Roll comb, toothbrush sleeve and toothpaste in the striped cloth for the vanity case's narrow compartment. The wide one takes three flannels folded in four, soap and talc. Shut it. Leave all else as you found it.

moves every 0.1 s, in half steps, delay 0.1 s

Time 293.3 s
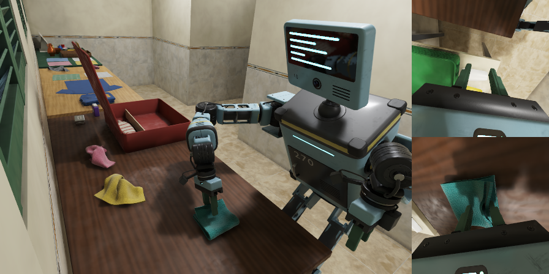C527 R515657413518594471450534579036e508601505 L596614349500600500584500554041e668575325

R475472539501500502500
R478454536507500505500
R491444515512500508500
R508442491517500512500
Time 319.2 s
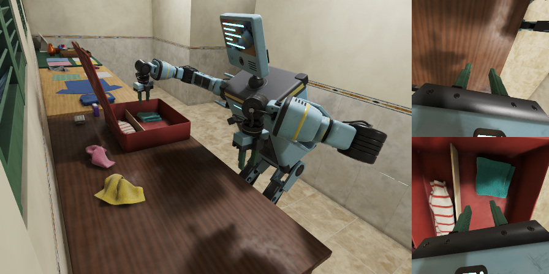C527 R414626607494599513566494575042e479589642 L542614424500600500585500552041e614573399

R510494490
hold
R500500500500500500500
hold
R500500497500498500497
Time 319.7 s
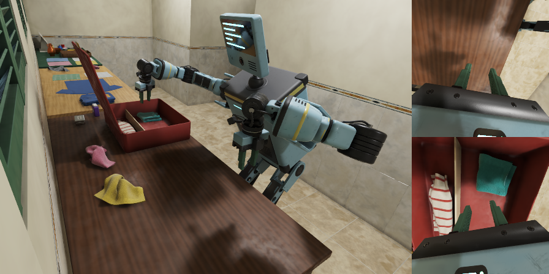C527 R416625606492599513562495578042e480589643 L542614424500600500585500552041e614573399

R507498484499490498500
R518492468499482498500
R526488453499472498500 L498500501
R531486444499466498500 L497500500500498500500
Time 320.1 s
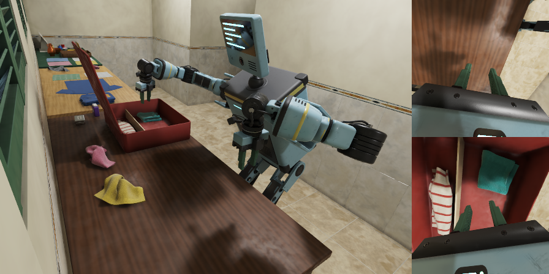C527 R418624602492599512556495583039e480589642 L542614424500600500585500552041e614573399

R533486439497464497500 L496500501
R531488439499464496500 L494502502
R529490438500464497500e488486482 L494502502498500501500
R529490438499464498500 L493500501
